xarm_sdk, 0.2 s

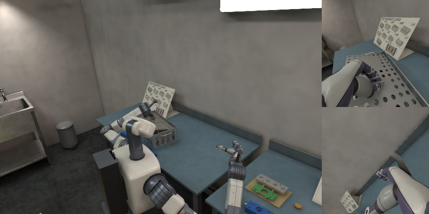R 534 -133 263, 4 100 6, 99 -3 -13, 96, tips 15 -12 123, 21 106 124, 4 106 125, -13 107 122, -28 104 102. L 426 605 170, 48 7 -88, -1 -100 -8, 0, tips 15 -40 124, 23 -54 126, 7 -54 126, -10 -43 56, -22 -42 51. Base. Camera -250 -949 1013, 40 82 -41, 88 -47 -9
right.set_servo_cartesian([534.0, -132.5, 263.2, -66.4, -81.7, -25.4])
right.set_gripper_position(850)
right.move_thumb(14.9, -12.1, 123.1)
right.move_index(21.1, 105.7, 124.2)
right.move_middle(3.9, 106.3, 125.3)
right.move_ring(-12.6, 106.7, 121.6)
right.move_little(-28.1, 104.4, 102.2)
left.set_servo_cartesian([425.6, 605.3, 169.5, -174.8, -28.4, -2.9])
left.set_gripper_position(0)
left.move_thumb(15.2, -40.1, 124.3)
left.move_index(23.4, -54.5, 125.6)
left.move_middle(7.0, -53.8, 125.6)
left.move_ring(-9.9, -43.0, 56.3)
left.move_little(-21.7, -41.6, 50.7)
base.move(0.0, 0.0, 0.0)

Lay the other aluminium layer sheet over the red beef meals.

right.set_servo_cartesian([533.6, -132.6, 263.6, -66.5, -81.7, -25.3])
left.set_servo_cartesian([430.7, 602.6, 165.8, -174.0, -30.5, -3.3])
left.move_thumb(17.1, -56.7, 117.8)
left.move_index(22.0, -47.7, 123.2)
left.move_middle(6.0, -45.7, 121.6)
left.move_ring(-10.0, -43.2, 56.2)
left.move_little(-21.0, -40.9, 51.1)
